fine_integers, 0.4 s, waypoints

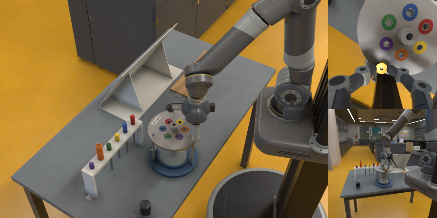R 383 158 207, 0 0 -100, 20 -98 0, 20, tips 0 -24 175, 30 126 156, 0 19 178, -30 126 156. Base. Camera 291 1197 1431, 13 -67 -73, -98 -19 0
38328,15825,20678,-31254,-3111,-17,1991,0,-2407,17512,3035,12557,15618,0,1914,17780,-3034,12573,15603,0,0,0

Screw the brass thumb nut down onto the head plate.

38161,15927,20634,-30196,8627,-16,511,0,-1523,17248,3034,12806,15349,0,506,17278,-3034,12757,15398,2,1,-2
